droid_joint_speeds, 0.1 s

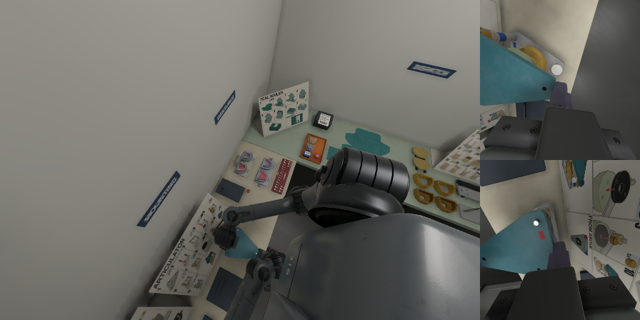R joints -6 13 -35 99 -59 -83 4, 253 -65 143, 1 -1 -100, 100 2 1, 0. L joints 17 7 -102 92 -41 -82 54, 76 -68 126, 18 -1 -98, -98 -1 -18, 0. Torso joints 744. Base. Camera 188 -58 1019, 21 -43 -88, -90 -43 0

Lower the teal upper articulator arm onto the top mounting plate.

[-0.05, -0.17, 0.25, -0.10, -0.17, -0.13, -0.11, 1.00, -0.19, -0.03, 0.29, -0.07, -0.20, -0.09, -0.16, 1.00, 0.000, 0.000, 0.000, 0.00]
